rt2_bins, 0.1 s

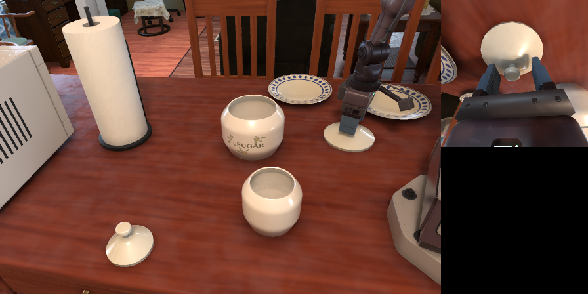R 248 -217 52, 7 0 -100, 5 100 0, 60. Camera 156 507 514, 45 -65 -61, -85 -52 -7

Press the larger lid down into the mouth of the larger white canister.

0 128 128 128 128 128 128 201
